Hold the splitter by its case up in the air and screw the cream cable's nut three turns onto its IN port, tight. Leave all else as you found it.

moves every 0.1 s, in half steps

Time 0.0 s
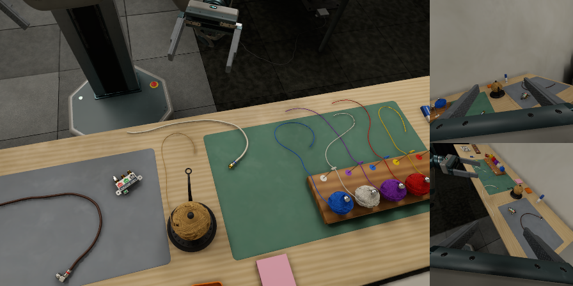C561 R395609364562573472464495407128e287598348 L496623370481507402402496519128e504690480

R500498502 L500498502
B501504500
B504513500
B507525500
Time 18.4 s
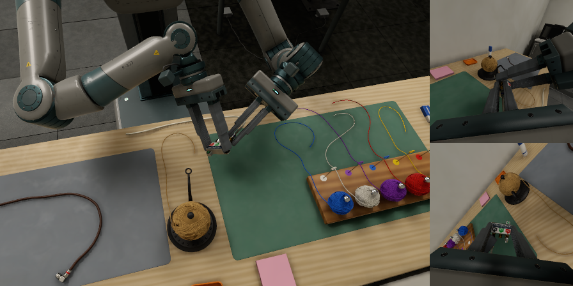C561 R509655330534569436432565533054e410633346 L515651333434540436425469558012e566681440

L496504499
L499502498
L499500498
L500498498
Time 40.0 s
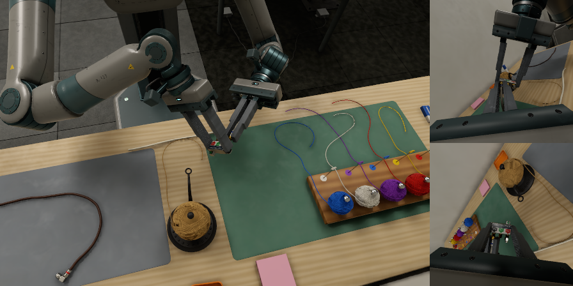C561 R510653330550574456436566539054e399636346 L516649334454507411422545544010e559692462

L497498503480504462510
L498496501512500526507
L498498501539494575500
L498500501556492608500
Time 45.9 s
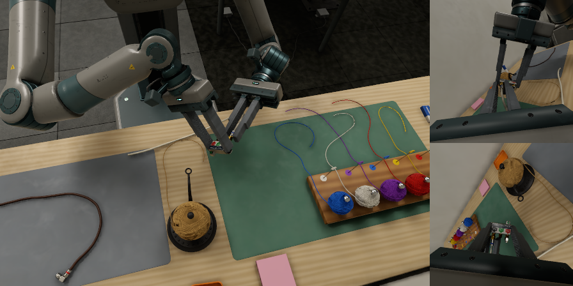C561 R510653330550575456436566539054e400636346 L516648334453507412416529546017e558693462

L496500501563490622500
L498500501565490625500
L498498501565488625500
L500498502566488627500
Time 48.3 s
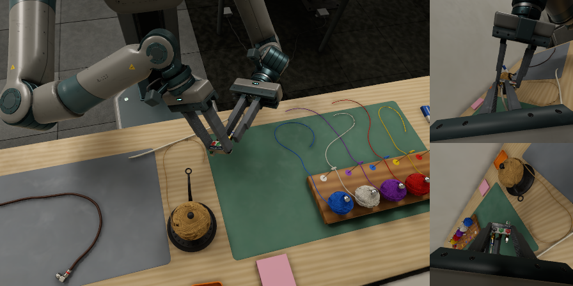C561 R510653330550575456436566539054e400636346 L516648334454507412416529546021e559692462

L498498501563490622500
L498498501565490625500
L498498500566490627500
L498498501566490627500
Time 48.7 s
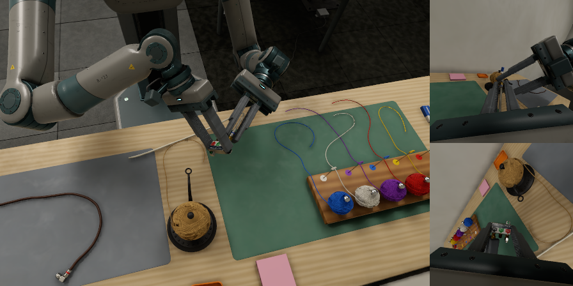C561 R510653330550575456436566539054e400636346 L516648334453507412423449537017e540699458

L498498501566490627500
L498498501566488625500e390512451
L498498501562490618500
L498498501543492585500
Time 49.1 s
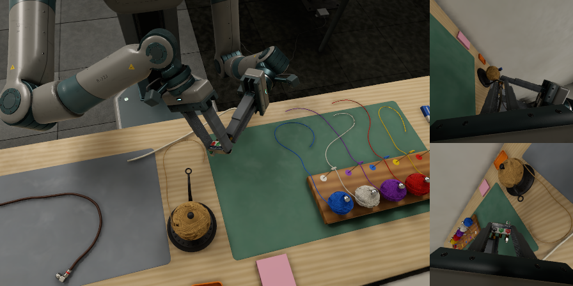C561 R510653330550574456436566539054e400636346 L516648334453507412477403505017e522702450

L498498501520496538483
L500498502488502474500
L500498502461506423500
L500498502444508390500
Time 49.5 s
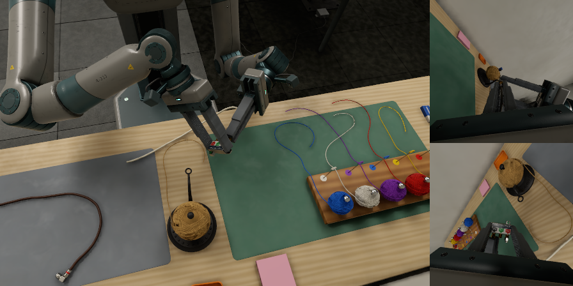C561 R510653330550574456436566539054e400636346 L516649334454507412463408512011e522702450

L500498502437510378500
L500496502434510373500
L500498502434510373500
L500498502434510373500
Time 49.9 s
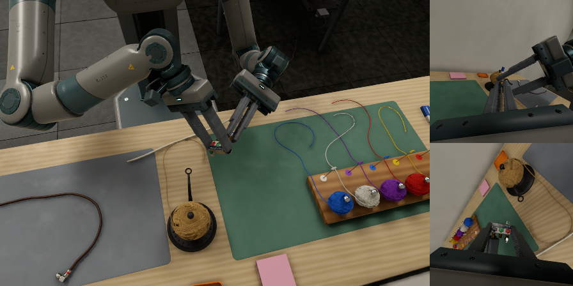C561 R510653330550574456436566539054e400636346 L516649334454507411415466541010e540700457

L500498502434512373500e604464529
L498496501436512373500
L498496501438510380500
L497496503457508415500
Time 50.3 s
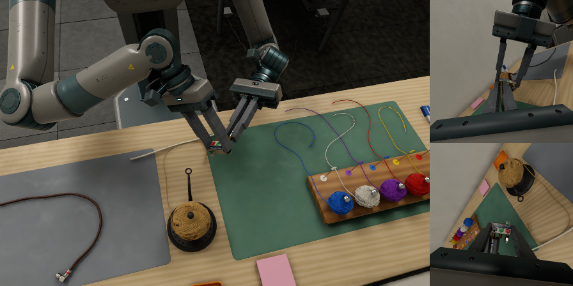C561 R510653330550574456436566539054e400636346 L516649334454507412422545544010e557693462

L497498503478504462510
L498498501512498526507
L498498501539494577500
L498498501558492609500
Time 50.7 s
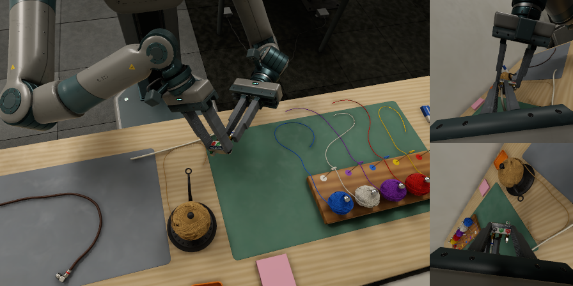C561 R510653330550575456436566539054e400636346 L516648334454507412416529546017e557693462

L498498501563490622500
L498498501565490625500
L498500501566490627500
L498498501566490627500
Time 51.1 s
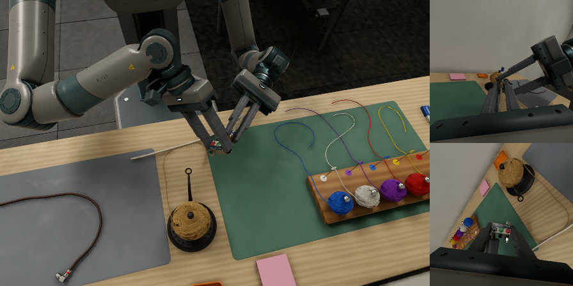C561 R510653330550575456436566539054e400636346 L516648334453507412422449537017e539700457

L498498501566490627500
L498498500566490625500
L498498500562490618500
L498498501545492585500
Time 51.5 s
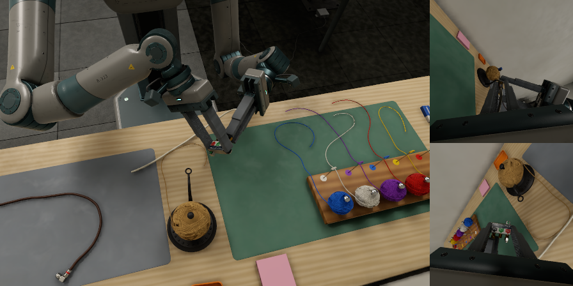C561 R510653330550574456436566539054e400636346 L516648334453507412477403505017e522702450

L498498501522496538483
L500498502488500474500
L500498502459506422500
L500498502442508389500
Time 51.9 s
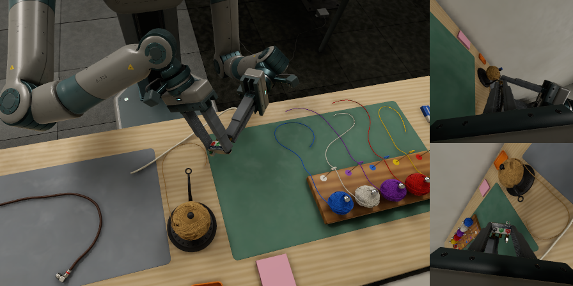C561 R510653330550574456436566539054e400636346 L516649334454507412463408512010e522702450

L500498502437510378500
L500498502434510375500
L500498502434510373500
L500496502434510373500
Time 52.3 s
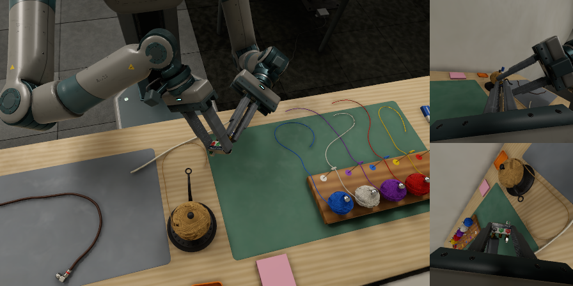C561 R510653330550574456436566539054e400636346 L516649334454507412415466541010e539700457

L500496502434510373500
L498496501434512373500
L498496501438510380500
L497498503457508415500
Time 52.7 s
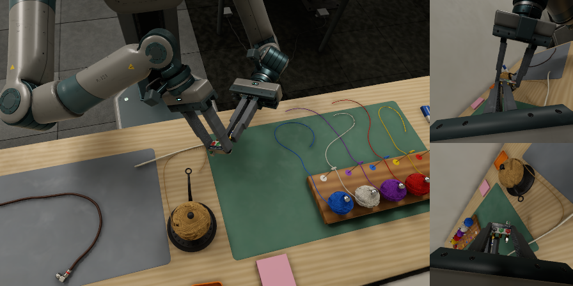C561 R510653330550574456436567539054e400636346 L516649334454507411422544544010e557693462

L497498503476504453500
hold
hold
hold
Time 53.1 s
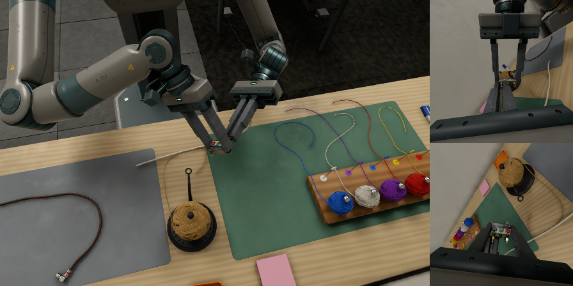C561 R510653330551574456436567539054e399636346 L516649334454507411428556542010e562691463

hold
L498498501516498535510
L498498501534496570507
L498498501550494599500
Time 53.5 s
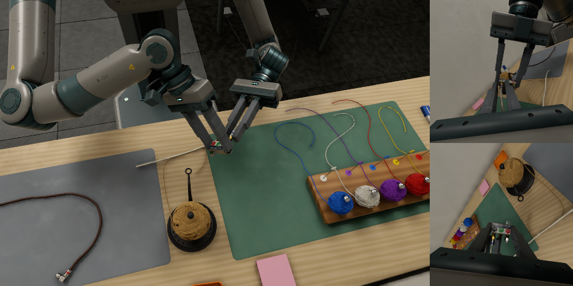C561 R510653330550575456436566539054e400636346 L516649334454507412417533546017e558693462

L498498501555492606500
R498498501500500500500 L498498501556490608500
L498498501556490608500
L498498501556490608500
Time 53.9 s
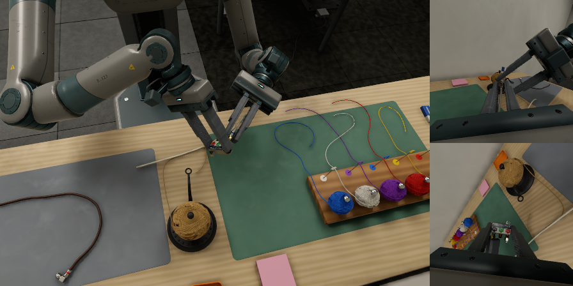C561 R510653330550575456436566539054e400636346 L516649334454507412417462541017e542699458

L498498500553492603500
L497498497537494575500
R500496502 L493498494521496540500
L495498495
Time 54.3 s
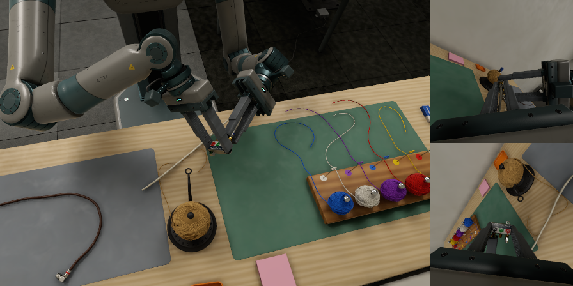C561 R510653330550575456436566539054e400636346 L515649334454507412439425526017e530701454

hold
hold
L498498501500500500483
L498498501
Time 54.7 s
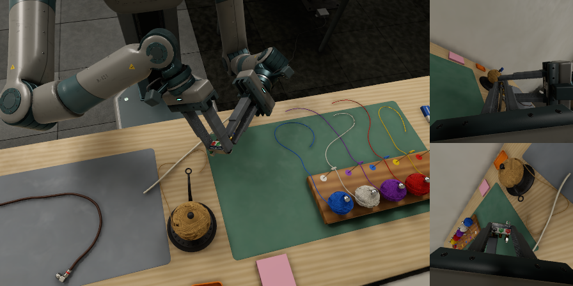C561 R510653330550575456436566539054e400636346 L515649333454507412439425526011e530701453

hold
hold
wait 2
L498498501489502479500
L498498501479504460500
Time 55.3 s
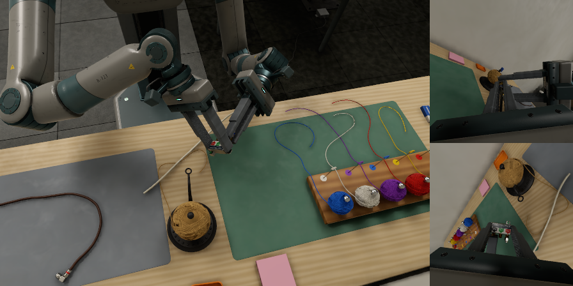C561 R510653330550575456436566539054e400635346 L515649333454507412437427527011e530701453

L498498501472506446500
L500498502472506444500
L498498501479504458500
L498496501
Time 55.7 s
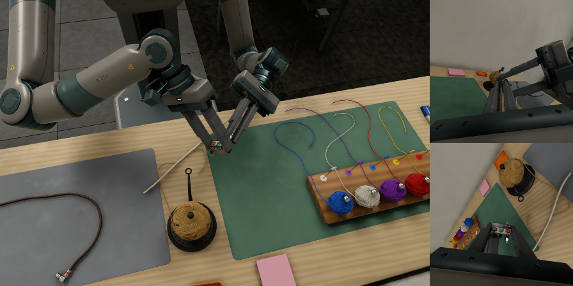C561 R510653330551574456437567539054e399636346 L515649333454507412421452538011e538700456

hold
L498498501497500495500
hold
hold
hold
